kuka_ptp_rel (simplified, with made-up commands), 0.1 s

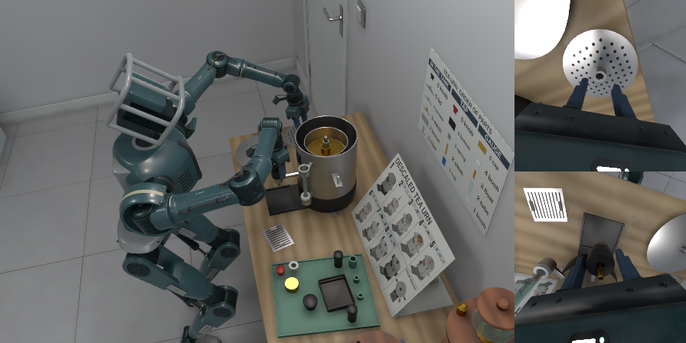R joints 105 0 -100 85 -74 82 -136, 413 80 161, 1 0 -100, -62 79 -1, 54. L joints 100 65 -117 81 100 -63 -17, 511 436 55, 15 -8 -98, 50 87 1, 44. Torso joints 333. Base. Camera 518 -1146 1432, -10 69 -71, 99 2 -11

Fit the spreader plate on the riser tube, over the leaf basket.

; hold
